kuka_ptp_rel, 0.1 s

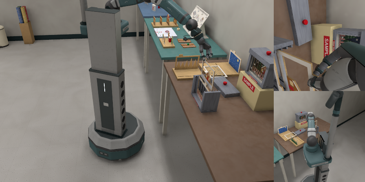R joints 102 62 58 19 -71, -123 -754 298, -63 -25 -73, 62 -73 -29, 0, tips 19 39 125, 20 53 124, 3 47 118. Torso joints 880. Base. Camera -1619 -867 974, 78 31 -54, 37 -93 0

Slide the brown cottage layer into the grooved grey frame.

PTP_REL {A1 -0.01, A2 1.07, A3 -1.59, A4 1.06, A5 0.14}
